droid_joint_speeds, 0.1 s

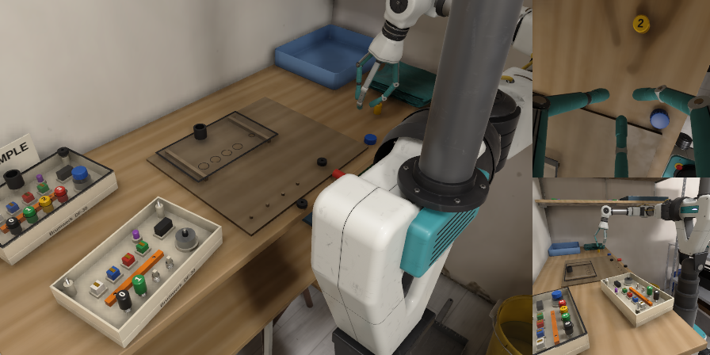R joints 89 98 -84 92 -86 78 11, 440 -583 83, 22 4 -97, -94 29 -20, 34, tips 0 -24 200, 20 12 200, -20 12 200. Torso joints 318. Base. Camera -127 376 711, 54 -55 -64, -71 -70 0

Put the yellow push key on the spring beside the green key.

[-0.12, -0.09, 0.00, -0.64, 0.17, -0.09, -0.47, 0.81, 0.000, 0.000, 0.000, 0.000, 0.000, 0.000, 0.000, 0.000, 0.000, 0.000, 0.000, 0.000, 0.00]
